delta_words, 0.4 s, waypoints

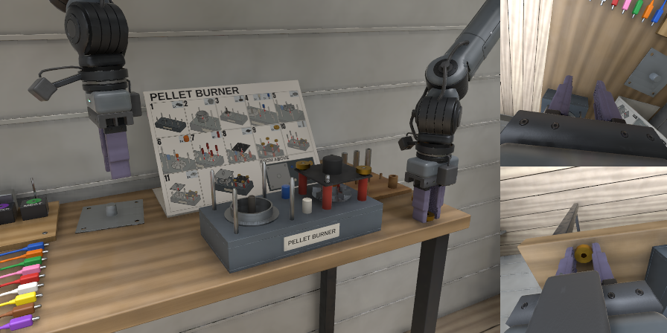R 360 355 738, 0 100 0, -90 0 -44, 29. L -218 185 587, 0 100 0, -51 0 86, 36. Base. Camera 373, -1 31 95, 100 3 0

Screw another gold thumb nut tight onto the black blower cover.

R left 33 up 61 near 8 ccw 26 close 9 L right 0 B500500500
